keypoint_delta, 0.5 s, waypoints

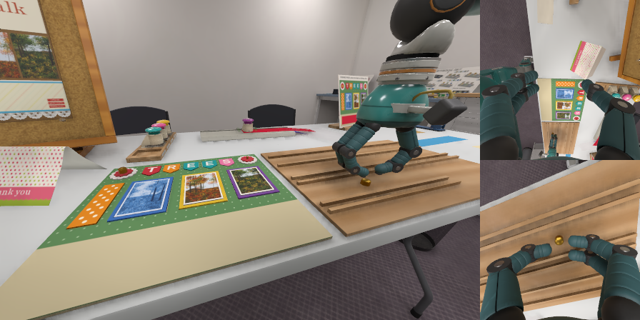R 233 141 256, -1 100 -1, -100 -1 1, 22, tips 0 -20 130, 12 19 131, -12 19 131. L -361 -115 130, 0 100 0, -25 0 97, 67, tips 0 43 146, 12 -41 146, -12 -41 146. Base. Head -14 24. Camera 930, 0 41 91, 100 0 0

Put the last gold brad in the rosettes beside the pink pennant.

R503528500503499499494499499t500500500i500500500m500500500 L500500500499500504501500495t500500500i500500500m500500500 B500500500
